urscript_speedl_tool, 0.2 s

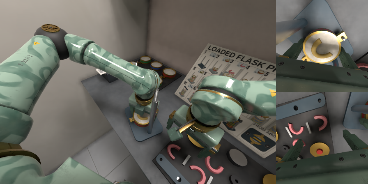R 156 360 130, 1 100 -1, -65 1 76, 110. L 22 417 252, 0 100 1, 89 1 -45, 92. Base. Camera 455, 0 72 70, 100 0 0

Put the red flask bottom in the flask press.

speedl(in_tool([0.000, 0.000, 0.000, 0.00, 0.00, 0.00]), a=5) # right
rq_move(0) # right
speedl(in_tool([0.001, -0.003, 0.024, 0.00, 0.00, 0.00]), a=5) # left
rq_move(67) # left
set_base([0.000, 0.000, 0.00])
